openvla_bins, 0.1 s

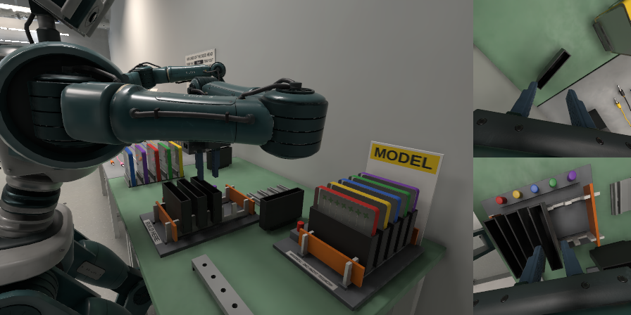R -74 42 623, -1 96 29, 87 -14 48, 30. L -76 -157 1038, -1 96 28, -96 -9 27, 50. Base. Camera 358, 1 -96 -28

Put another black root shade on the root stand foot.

135 128 128 128 141 132 70 128 128 128 128 128 128 116 128 128 128
